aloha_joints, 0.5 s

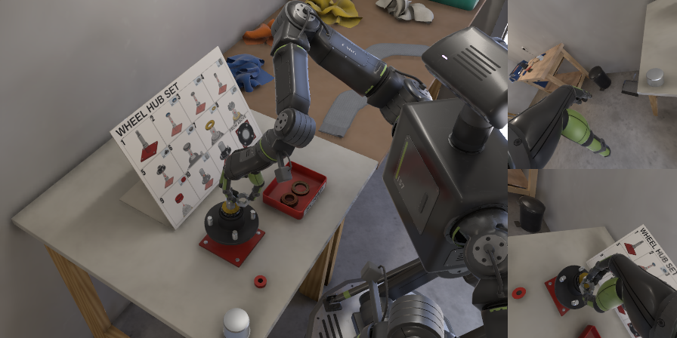R joints 122 29 -107 117 -102 83 -80, 451 -83 172, -1 -1 -100, 98 -22 0, 23, tips 15 26 124, 24 66 126, 6 63 124, -10 43 56, -22 42 51. L joints 51 73 -11 122 77 -101 34, 400 362 224, 0 0 -100, -100 0 0, 96, tips 15 12 123, 21 -106 124, 4 -106 125, -13 -107 122, -28 -104 102. Torso joints 336. Base. Camera 539 612 989, -11 -68 -72, -99 16 0
[0.887, 1.270, -0.195, 2.124, 1.350, -1.770, 0.598, 1.00, 0.015, 0.012, 0.123, 0.021, -0.106, 0.124, 0.004, -0.106, 0.125, -0.013, -0.107, 0.122, -0.028, -0.104, 0.102, 2.134, 0.505, -1.866, 2.050, -1.778, 1.452, -1.390, 0.24, 0.015, 0.026, 0.124, 0.024, 0.066, 0.126, 0.006, 0.063, 0.124, -0.010, 0.043, 0.056, -0.022, 0.042, 0.051, 0.336, 0.000, 0.000, 0.000]

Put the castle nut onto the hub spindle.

[0.885, 1.271, -0.194, 2.123, 1.350, -1.768, 0.596, 1.00, 0.015, 0.012, 0.123, 0.021, -0.106, 0.124, 0.004, -0.106, 0.125, -0.013, -0.107, 0.122, -0.028, -0.104, 0.102, 2.091, 0.603, -1.853, 1.999, -1.816, 1.302, -1.705, 0.09, 0.016, 0.037, 0.122, 0.023, 0.059, 0.124, 0.006, 0.059, 0.123, -0.010, 0.043, 0.056, -0.021, 0.041, 0.052, 0.336, 0.000, 0.000, 0.000]
